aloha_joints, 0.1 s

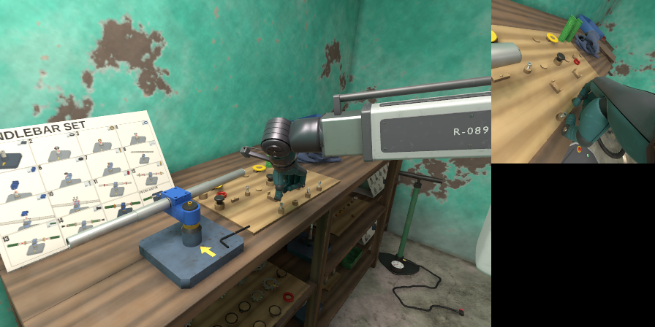R joints -33 79 54 -37 -83 99, 557 198 61, 0 0 -100, 50 -86 0, 4, tips 17 31 104, 18 64 105, 6 36 87, -9 31 78, -18 32 70. Torso joints 687. Base. Camera 16 683 433, 78 -52 -36, -55 -84 2
[-0.576, 1.373, 0.054, -0.647, -1.441, 1.731, 0.05, 0.017, 0.031, 0.104, 0.018, 0.064, 0.105, 0.006, 0.036, 0.087, -0.009, 0.031, 0.078, -0.018, 0.032, 0.070, 0.687, 0.000, 0.000, 0.000]

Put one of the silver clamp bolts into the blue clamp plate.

[-0.574, 1.357, 0.055, -0.651, -1.429, 1.738, 0.05, 0.017, 0.031, 0.105, 0.018, 0.065, 0.105, 0.005, 0.036, 0.087, -0.009, 0.031, 0.078, -0.018, 0.032, 0.071, 0.687, 0.000, 0.000, 0.000]
